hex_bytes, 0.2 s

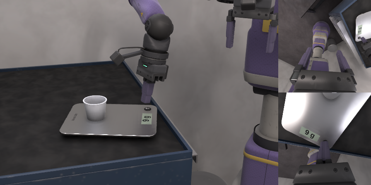R 18 349 833, -17 98 -10, -55 -1 84, 0. L 219 177 700, 0 100 0, -86 0 51, 68. Camera 401, 0 37 93, 100 0 0

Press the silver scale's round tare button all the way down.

7EF805834800800800FFF800800800800800800000
